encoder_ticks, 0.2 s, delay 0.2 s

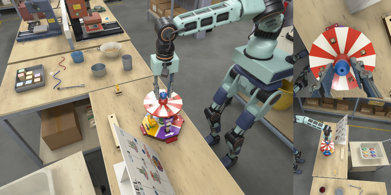R joints -33 57 -53 62 -137 -79 -93, 653 94 214, 0 0 -100, 99 -17 0, 40. Torso joints 430. Base. Camera 921 620 743, -25 -69 -68, -93 37 -3
1674,2696,1445,2749,491,1144,988,40,430,0,0,2048

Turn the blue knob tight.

1713,2662,1547,2746,404,1172,460,40,430,0,0,2048
